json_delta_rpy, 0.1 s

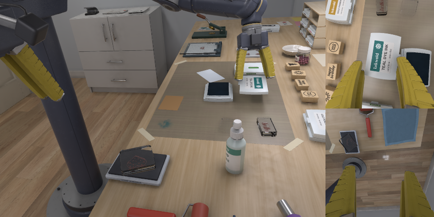R 652 -405 264, 0 0 -100, 19 -98 0, 110. L 783 294 60, 24 -34 -91, -82 -57 -1, 84. Camera 1021 -518 447, -54 67 -51, 81 58 -10

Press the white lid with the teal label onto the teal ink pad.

{"right": {"position": {"x": 0.1, "y": 0.0, "z": 0.0}}, "left": {"position": {"x": -21.7, "y": -3.6, "z": 0.4}, "rotation": {"roll": 0.0, "pitch": 0.2, "yaw": 0.3}, "grip": 0.66}}
